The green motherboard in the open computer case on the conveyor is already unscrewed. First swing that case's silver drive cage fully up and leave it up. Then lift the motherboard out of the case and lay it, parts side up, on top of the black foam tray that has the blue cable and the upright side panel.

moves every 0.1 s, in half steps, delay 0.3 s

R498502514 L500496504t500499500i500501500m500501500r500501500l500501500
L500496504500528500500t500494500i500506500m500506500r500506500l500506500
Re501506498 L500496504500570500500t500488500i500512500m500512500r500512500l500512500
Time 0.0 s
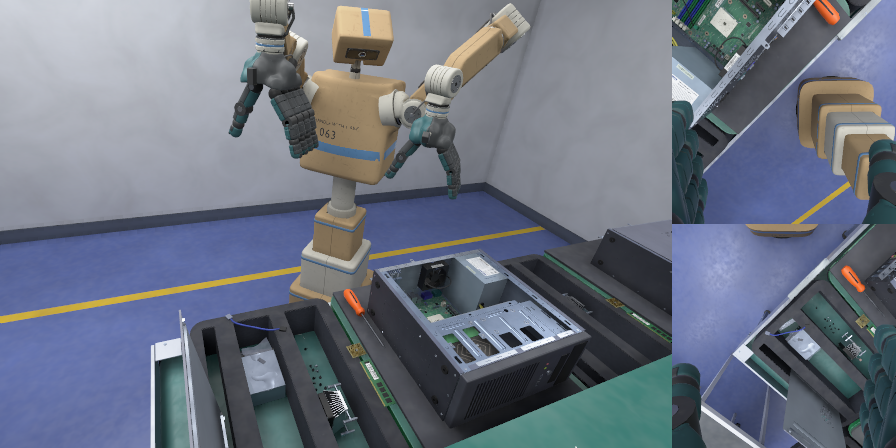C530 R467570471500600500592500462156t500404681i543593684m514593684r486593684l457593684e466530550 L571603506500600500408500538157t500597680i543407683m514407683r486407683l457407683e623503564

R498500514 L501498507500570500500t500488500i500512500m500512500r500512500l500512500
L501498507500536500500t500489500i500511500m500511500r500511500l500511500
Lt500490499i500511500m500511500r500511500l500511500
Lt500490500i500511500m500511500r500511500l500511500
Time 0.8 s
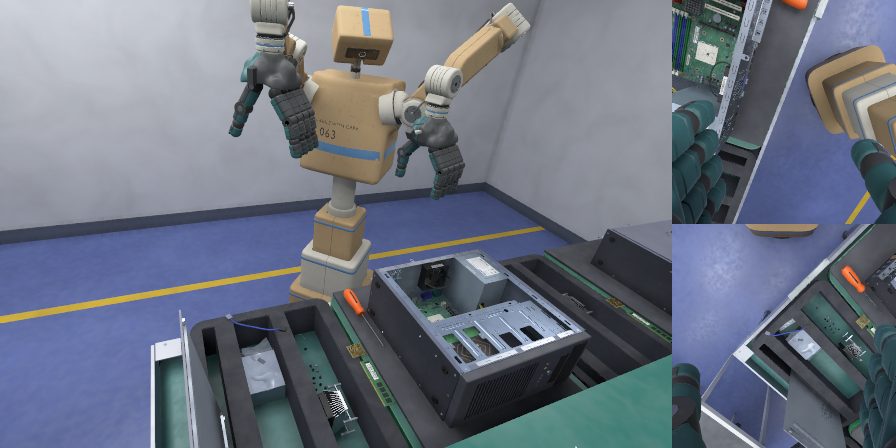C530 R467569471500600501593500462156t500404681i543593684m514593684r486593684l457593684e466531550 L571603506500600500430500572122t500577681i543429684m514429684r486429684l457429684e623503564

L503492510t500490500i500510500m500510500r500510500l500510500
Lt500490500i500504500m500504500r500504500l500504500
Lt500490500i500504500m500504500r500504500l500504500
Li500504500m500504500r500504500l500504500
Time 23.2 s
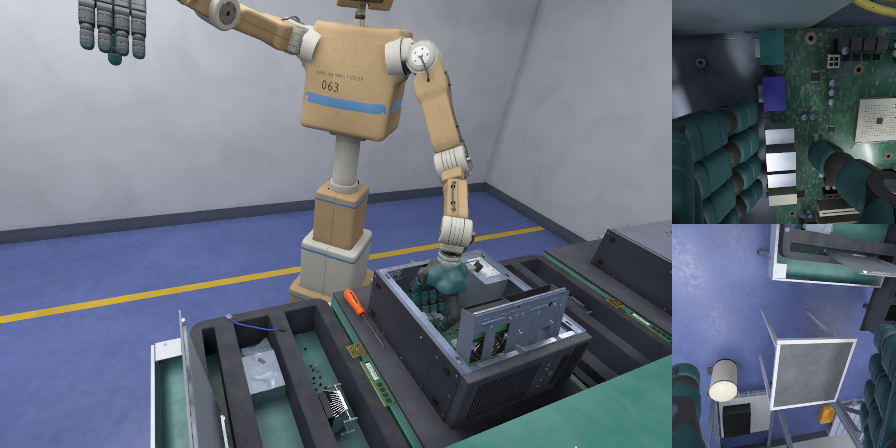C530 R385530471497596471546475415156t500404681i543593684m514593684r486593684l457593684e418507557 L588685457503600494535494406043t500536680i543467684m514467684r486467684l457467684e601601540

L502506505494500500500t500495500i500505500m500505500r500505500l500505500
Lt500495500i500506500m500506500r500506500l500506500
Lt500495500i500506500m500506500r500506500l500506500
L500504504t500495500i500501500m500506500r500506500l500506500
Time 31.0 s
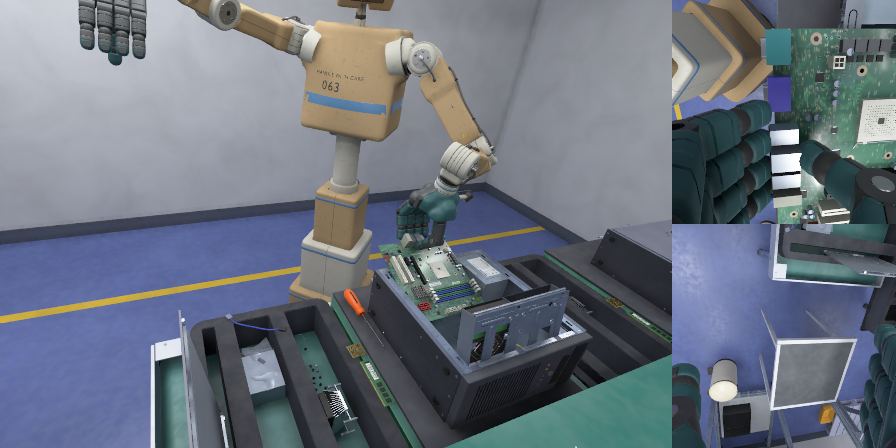C530 R385530471497596471546475415156t500404681i543593684m514593684r486593684l457593684e418507558 L573641489485596522541526413021t500525680i543479683m514479683r486479683l457479683e621594546

hold
hold
hold
hold
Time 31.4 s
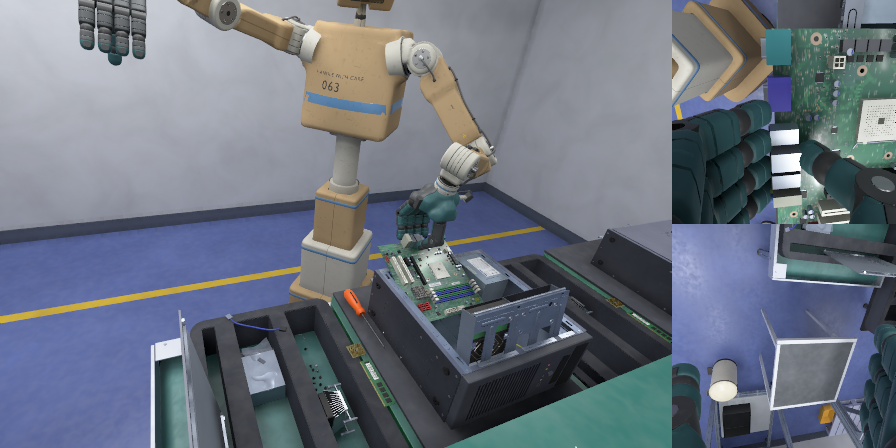C530 R386530471497596471546475415156t500404681i543593684m514593684r486593684l457593684e418507558 L573641489485596522541526413021t500525680i543479683m514479683r486479683l457479683e621594546

hold
hold
hold
hold
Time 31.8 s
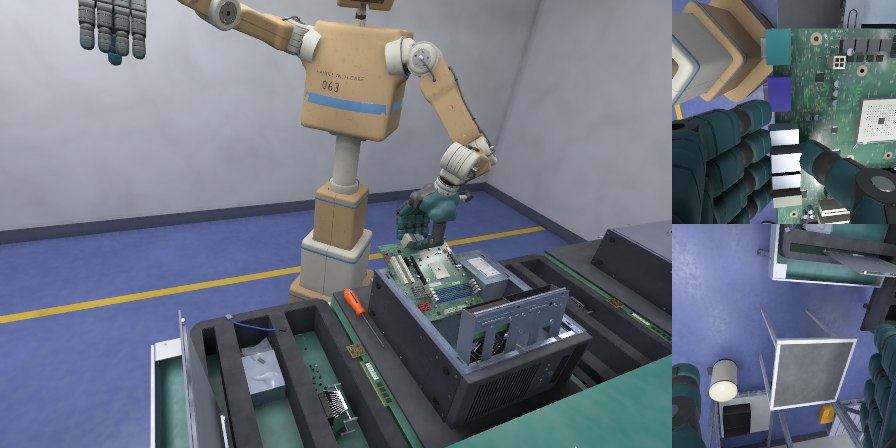C530 R385530471497596471546475415156t500404681i543593684m514593684r486593684l457593684e418507558 L573641489485596522541526413021t500525680i543479683m514479683r486479683l457479683e621594546

hold
hold
hold
hold
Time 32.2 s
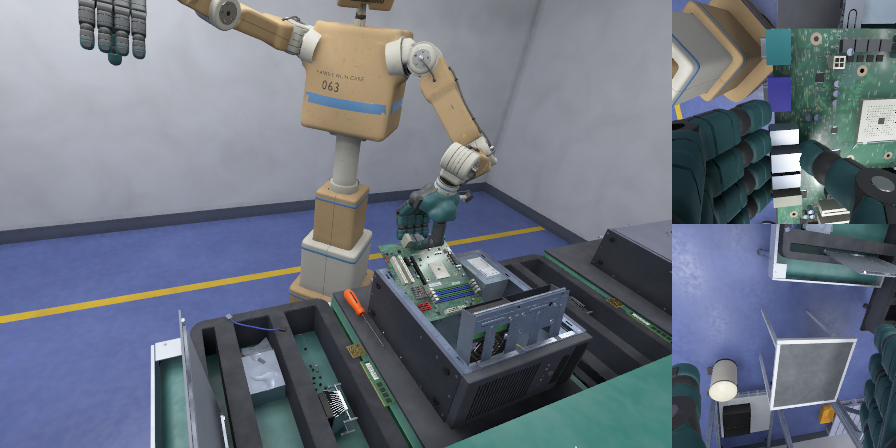C530 R386530471497596471546475415156t500404681i543593684m514593684r486593684l457593684e418507558 L573641489485596522541526413021t500525680i543479683m514479683r486479683l457479683e621594546

hold
hold
hold
hold
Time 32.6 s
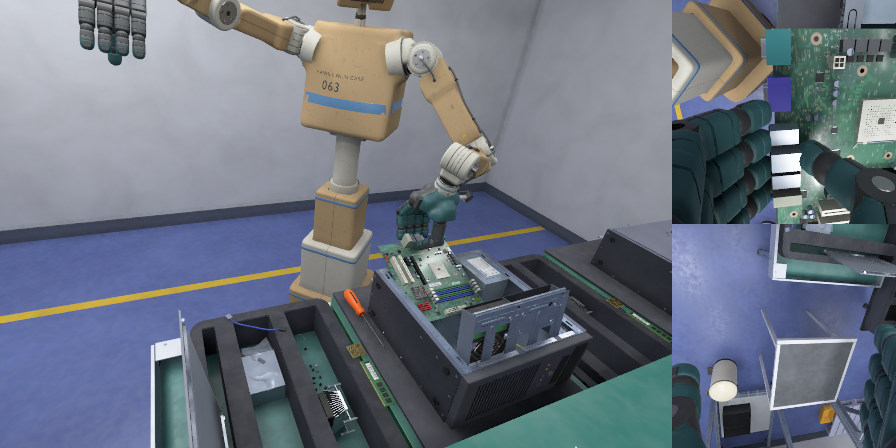C530 R385530471497596471546475415156t500404681i543593684m514593684r486593684l457593684e418507558 L573641489485596522541526413021t500525680i543479683m514479683r486479683l457479683e621594546

Lt500468484i500513496m500513496r500513496l500513496
hold
hold
hold
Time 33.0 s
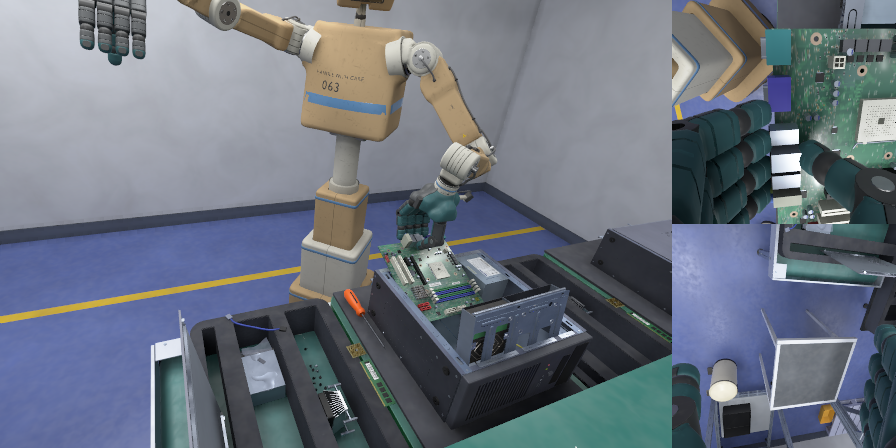C530 R386530471497596471546475415156t500404681i543593684m514593684r486593684l457593684e418507558 L573641489485596522541526413021t500525680i543478683m514478683r486478683l457478683e621594546

hold
hold
hold
hold
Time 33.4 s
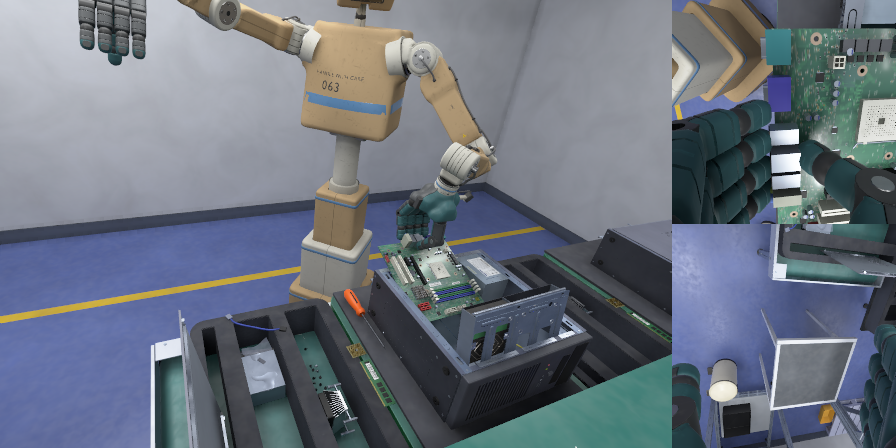C530 R386530471497596471546475415156t500404681i543593684m514593684r486593684l457593684e418507558 L573641489485596522541526413021t500525680i543478683m514478683r486478683l457478683e621594546

L499490502491500496500
L499488502483500493500
L501486503479500489500
L503486503479500489500
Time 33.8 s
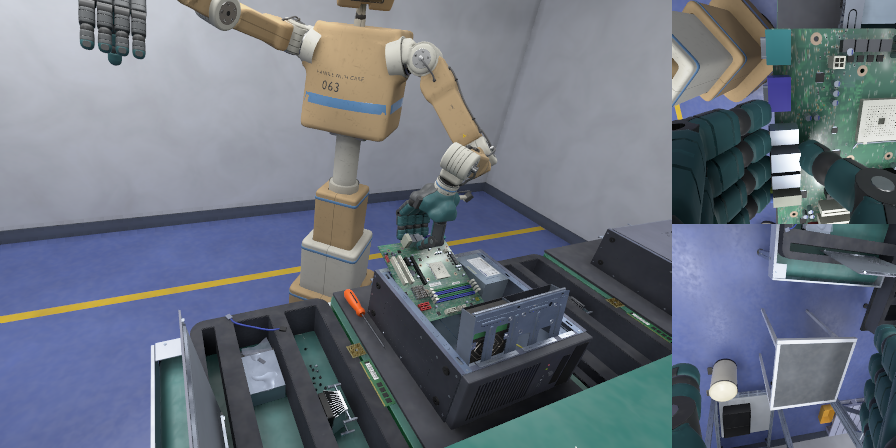C530 R386530471497596471546475415156t500404681i543593684m514593684r486593684l457593684e418507558 L573641489485597520541525412021t500525680i543478683m514478683r486478683l457478683e621594547

L504486500477500488500
L505488498475500488500
L498492495472500489500
L487496490474500489500
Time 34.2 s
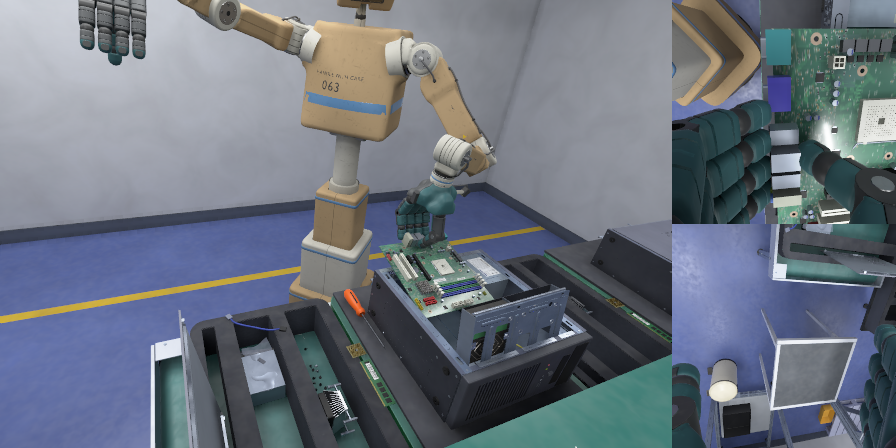C530 R385530471497596471546475415156t500404681i543593684m514593684r486593684l457593684e418507558 L574640488493600506542509410021t500525680i543478683m514478683r486478683l457478683e622596550

L464494477478502491500
L442494461481502492500
L425494446487504495500
L416492436493504497500
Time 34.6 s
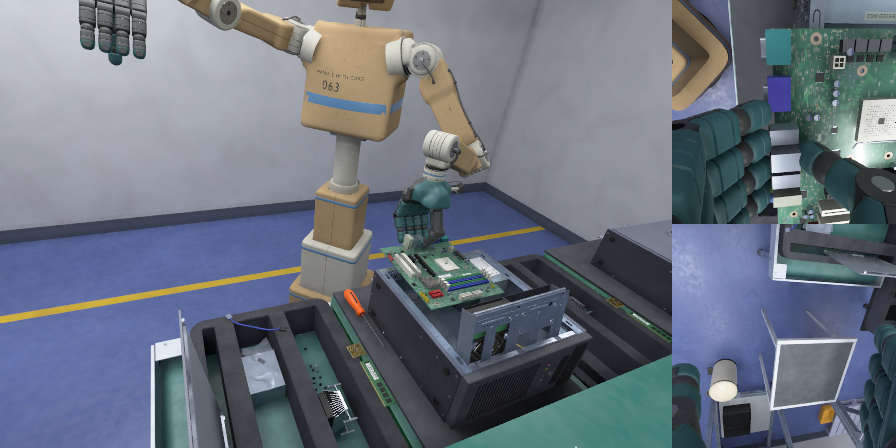C530 R386530471497596471546475415156t500404681i543593684m514593684r486593684l457593684e418507558 L571640485499600490542491410021t500525680i543478683m514478683r486478683l457478683e616602554

L412490434494504498500
L413486437496506498500
L414482441496506498500
L410478444496506500500
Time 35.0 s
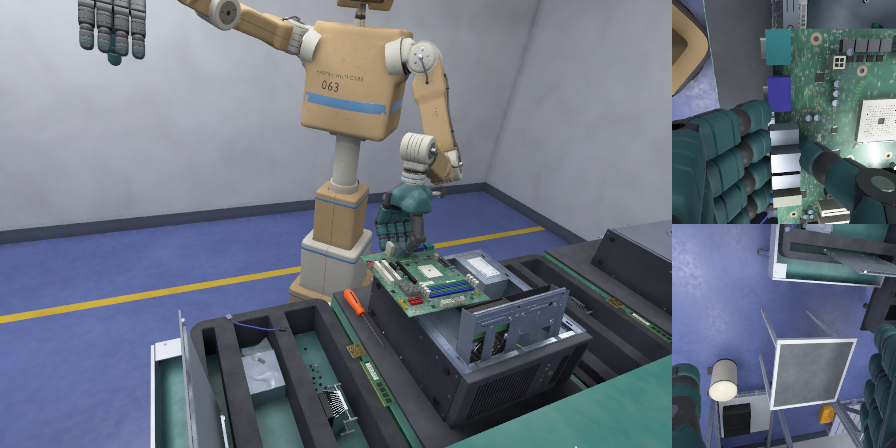C530 R385530471497596471546475415156t500404681i543593684m514593684r486593684l457593684e418507558 L554640471501599486539487409021t500525680i543478683m514478683r486478683l457478683e593607545

L407474447494508498500
L405472446494508498500
L404470448496508498500
L407470447496508498500
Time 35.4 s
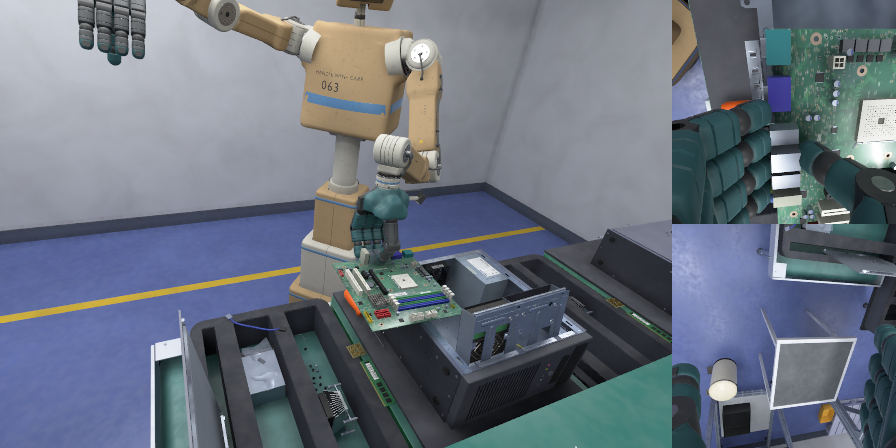C530 R385530471497596471546475415156t500404681i543593684m514593684r486593684l457593684e418507558 L536638458501599487535488407021t500525680i543478683m514478683r486478683l457478683e573602534

L407470447496508500500
L409470448496508500500
L414470452496506500500
L419472454496506500500
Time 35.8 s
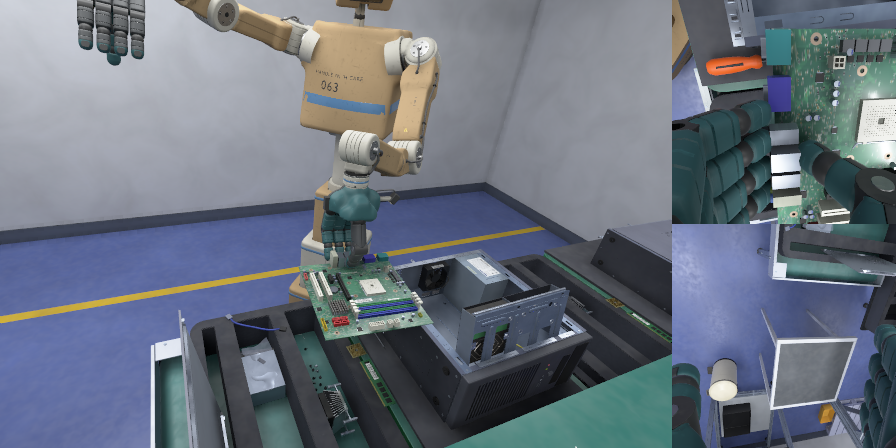C530 R385530471497596471546475415156t500404681i543593684m514593684r486593684l457593684e418507558 L516634446502599489529489405021t500525680i543478683m514478683r486478683l457478683e555589523

L433474464496506500500
L448476474
L472482489493502501500
hold
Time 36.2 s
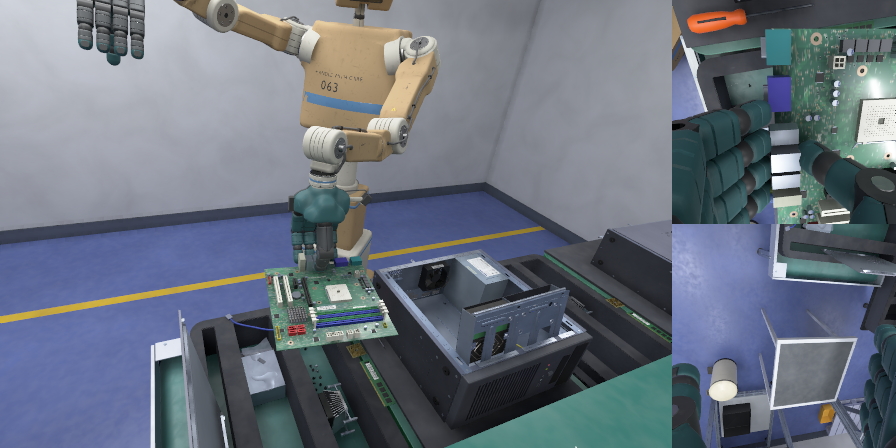C530 R385530471497596471546475415156t500404681i543593684m514593684r486593684l457593684e417508558 L498631436502599490524490404021t500525680i543478683m514478683r486478683l457478683e541570514

hold
L507490505
hold
hold
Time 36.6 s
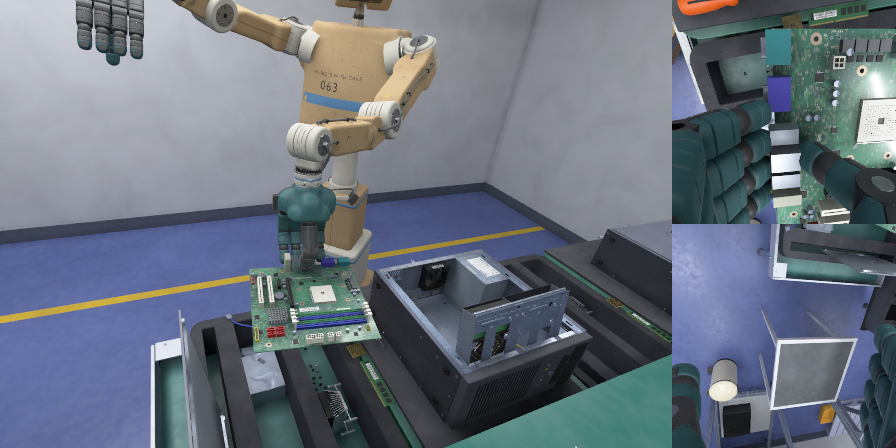C530 R385530471497596471546475415156t500404681i543593684m514593684r486593684l457593684e417508558 L494629434502599489523489403021t500525680i543478683m514478683r486478683l457478683e537564513

R508504512 L503496508
R508512512e513492499 L503504508e485474490
R508524512e512504496 L503516508e483482489
R508534512e510516497 L505526509e485494490
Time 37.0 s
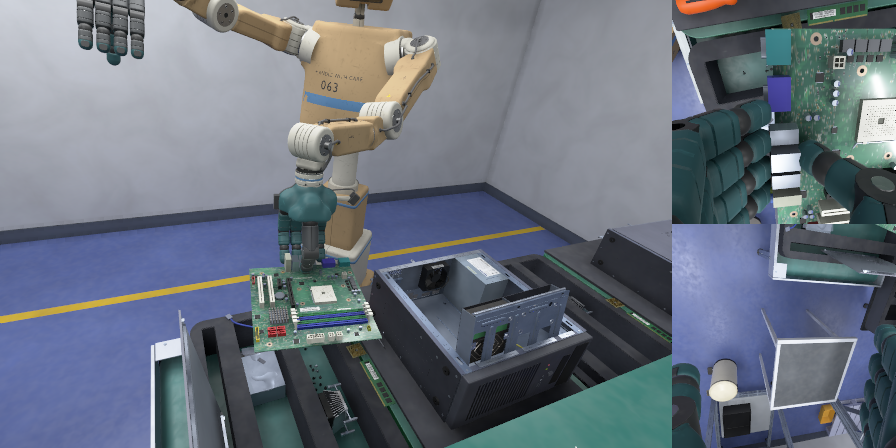C530 R385530471497596471546475415156t500404681i543593684m514593684r486593684l457593684e417508558 L494629433502599489523489403021t500525680i543478683m514478683r486478683l457478683e537564513

R508532512e512514498 L505522509e487500490
R506526511e514504497 L505516509e489500491
R508520512e516498498 L505512509e489500489
R508520512e516496498 L507514509e489502489
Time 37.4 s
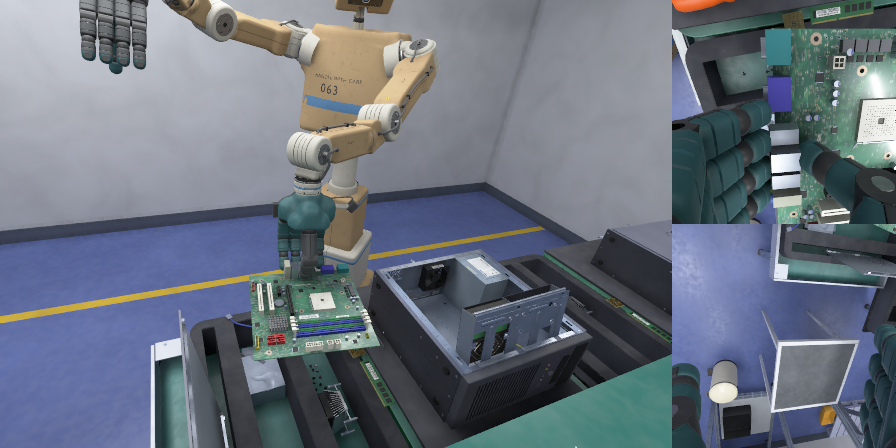C530 R385537471497596471546475415156t500404681i543593684m514593684r486593684l457593684e416516557 L494636433502599489523489403021t500525680i543478683m514478683r486478683l457478683e536567513

R508522512e516500498 L507516509e489502489
R509524510e514502497 L505516509e489500491
R507522509e514500497 L505514509e487498490
R507520509e516496498 L505512509e489498491
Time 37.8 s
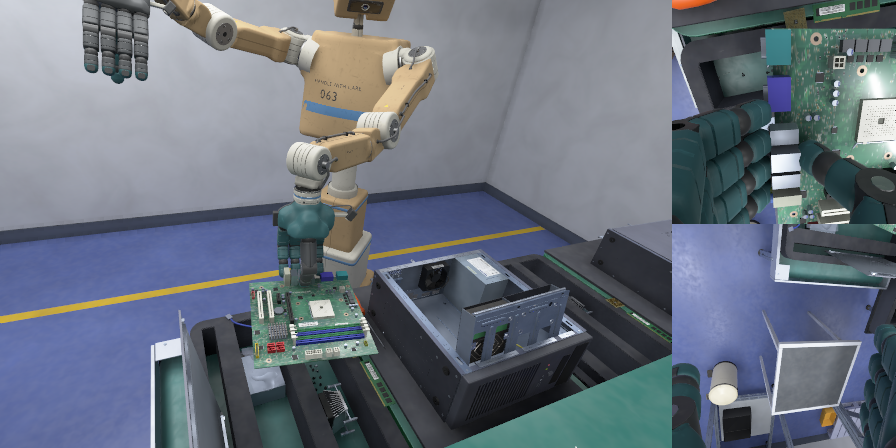C530 R385542471497596471546475415156t500404681i543593684m514593684r486593684l457593684e416521557 L494641433502599489523489403021t500525680i543478683m514478683r486478683l457478683e537572513

R506518511e516496498 L505512509e489500489
R506522511e516500498 L505516509e489502489
R507522509e516498498 L505514509e489504489
R507524509e516502498 L505516509e489504491
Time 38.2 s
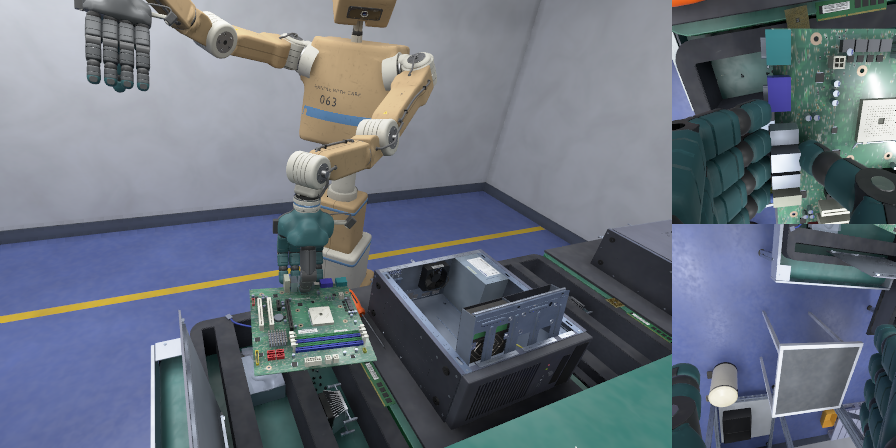C530 R385547471497596471546475415156t500404681i543593684m514593684r486593684l457593684e416526557 L494645433502599489523489403021t500525680i543478683m514478683r486478683l457478683e537577513

R509522510e516502498 L505516509e489502491
R509522510e514502497 L505516509e489502491
R507522509e516498498 L505514509e489502489
R507524509e514504497 L505516509e489502491
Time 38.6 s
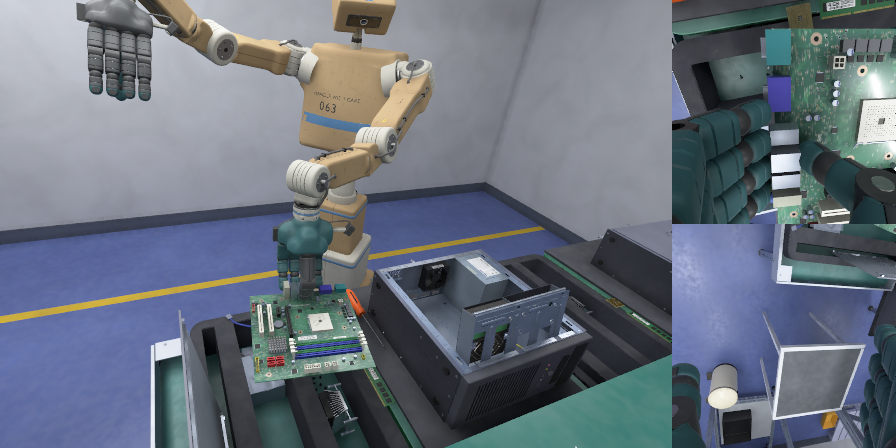C530 R385551471497596471546475415156t500404681i543593684m514593684r486593684l457593684e416529557 L494650433502599489523489403021t500525680i543478683m514478683r486478683l457478683e537581513

R506522511e514500497 L505514509e489502489
R507522509e514502497 L505516509e489502489
R507520509e516498498 L505512509e489502489
R507522509e514502497 L505516509e489502489
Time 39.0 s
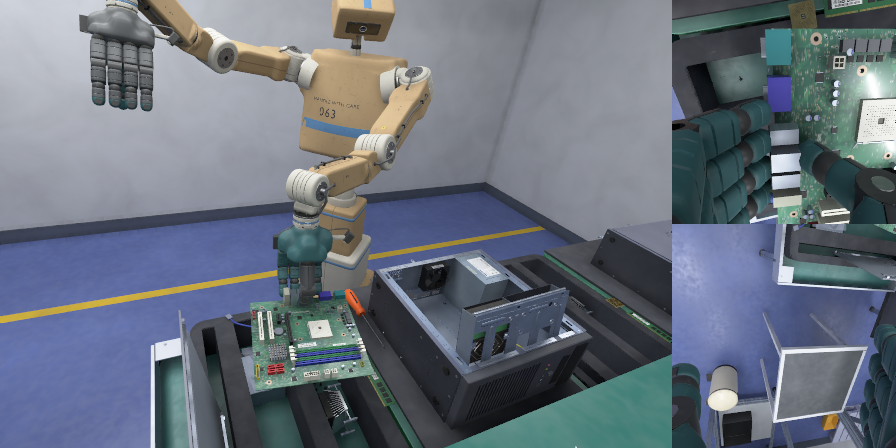C530 R385557471497596471546475415156t500404681i543593684m514593684r486593684l457593684e416536557 L494656433502599489523489403021t500525680i543478683m514478683r486478683l457478683e537587513

R507520509e514498497 L506514507e489502489
R507520509e514498497 L506514507e489502489
R507522509e514502497 L506514507e489502489
R506524511e512506496 L505516509e489502491
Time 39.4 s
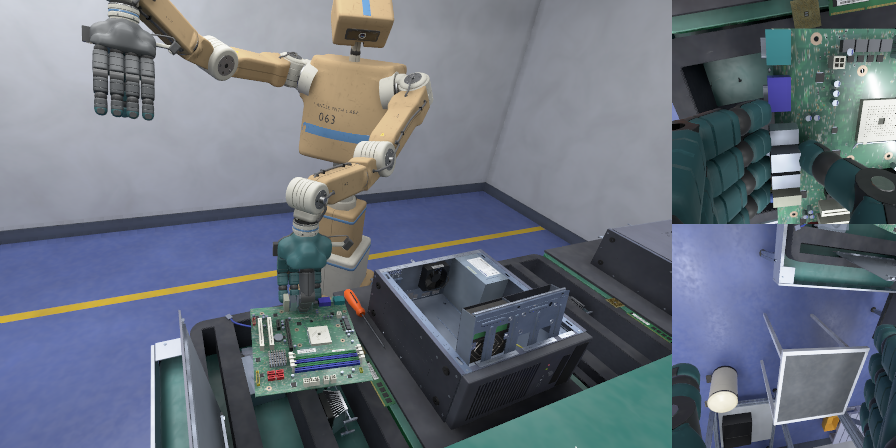C530 R385562471497596471546475415156t500404681i543593684m514593684r486593684l457593684e416541557 L494661434502599489523489403021t500525680i543478683m514478683r486478683l457478683e537592513

R506520511e514500497 L505512509e489502491
R505516509e516496498 L503510508e489502491
R507518509e516496498 L503512508e489502489
R507522509e514502497 L505516509e489504489
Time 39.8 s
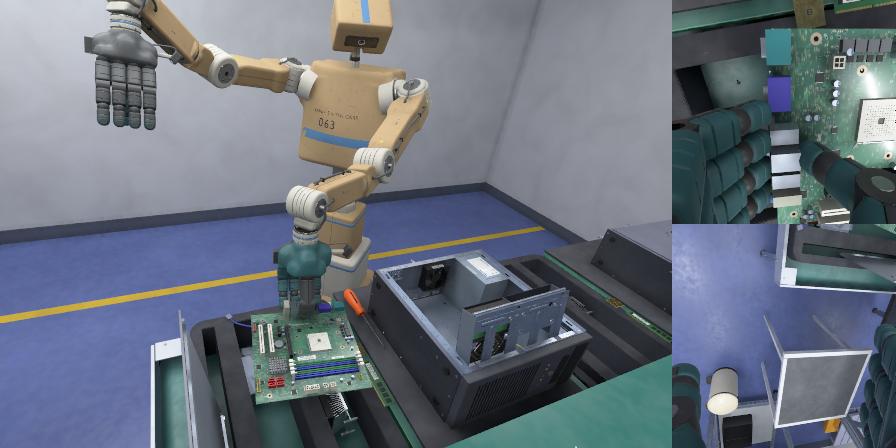C530 R385567471497596471546475415156t500404681i543593684m514593684r486593684l457593684e416546557 L494666434502599489523489403021t500525680i543478683m514478683r486478683l457478683e537597513

R507522509e514504497 L505516509e489504489
R505520509e514500497 L506514507e489504489
R505520509e514502497 L504514506e489504489
R507522509e514504497 L504516506e489506489
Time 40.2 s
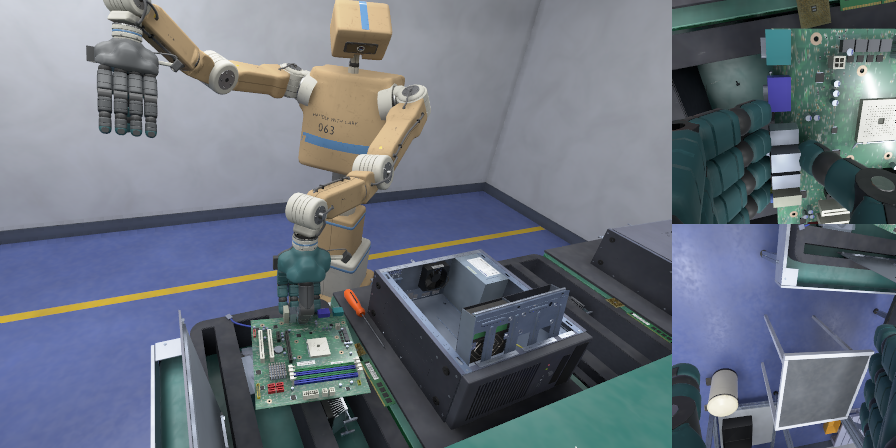C530 R385572472497596471546475415156t500404681i543593684m514593684r486593684l457593684e416551557 L494670434502599489523489403021t500525680i543478683m514478683r486478683l457478683e537602513

R508526507e512508496 L505518509e489508489
R506522507e512504496 L505516509e490506492
R506516507e514498497 L504510506e489502489
R507518509e514500497 L504512506e489504489
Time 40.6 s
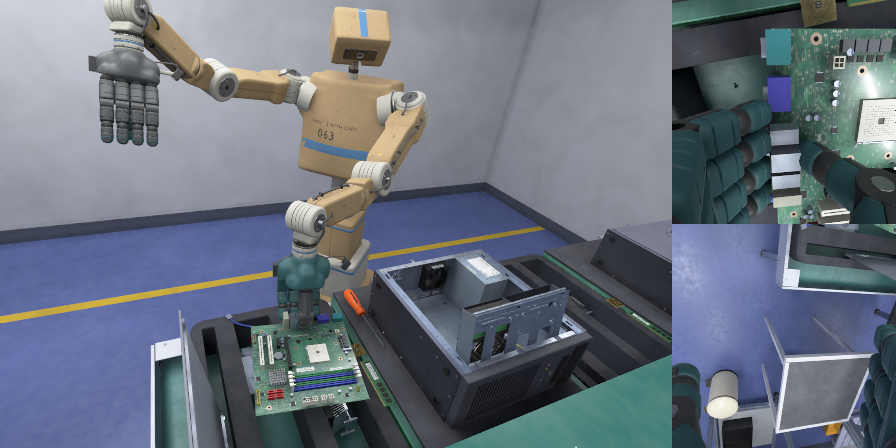C530 R385577472497596471546475415156t500404681i543593684m514593684r486593684l457593684e415557557 L494675434502599489523489403021t500525680i543478683m514478683r486478683l457478683e537608513

R507522509e512504496 L505516509e489508489
R505520509e512504496 L505516509e491508490
R505518509e512500496 L504512506e489504489
R505518509e512502496 L504512506e489506489
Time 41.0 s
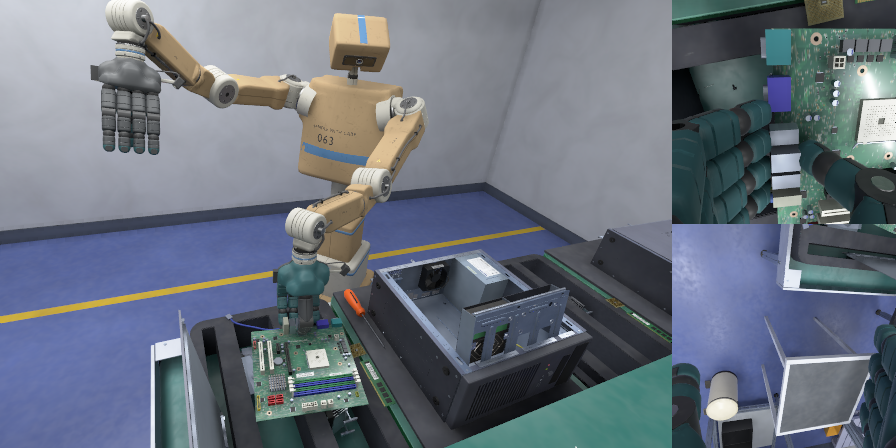C530 R385581472497596471546475415156t500404681i543593684m514593684r486593684l457593684e415561557 L494680434502599489523489403021t500525680i543478683m514478683r486478683l457478683e537613513

R506520507e512504496 L504512506e491508490
R508514507e515498495 L504510506e491510490
R507506509e517488496 Le493506491
Re514482497
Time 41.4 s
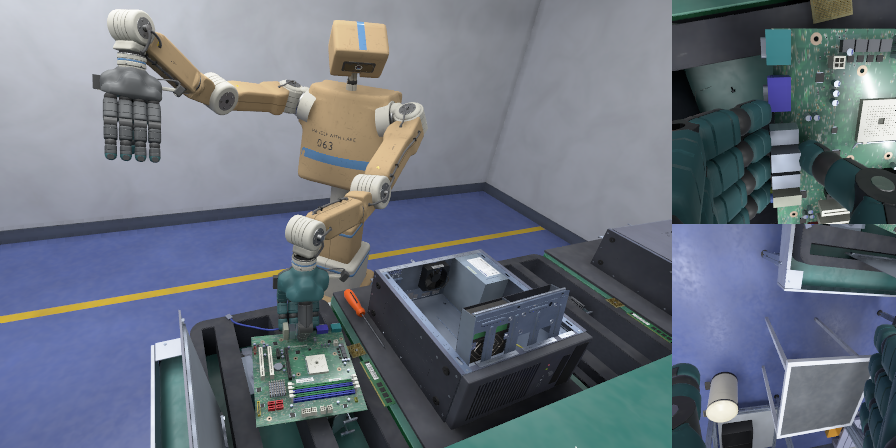C530 R385586472497596471546475415156t500404681i543593684m514593684r486593684l457593684e415566557 L494684434502599489523489403021t500525680i543478683m514478683r486478683l457478683e537618513

L504490506
hold
hold
R506500507 L504508506
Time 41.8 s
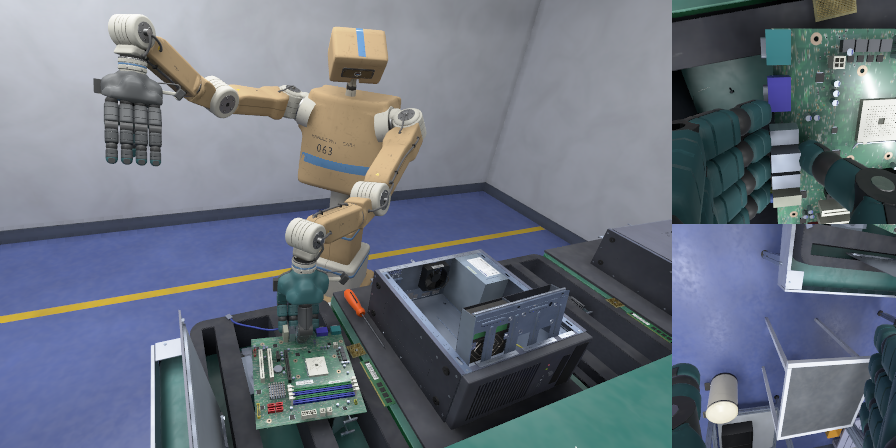C530 R385587472498596471546475415156t500404681i543593684m514593684r486593684l457593684e415568557 L494685434502599489523489403021t500525680i543478683m514478683r486478683l457478683e538623513

L504520506
L504522506496500498500
L503512503
L502502505
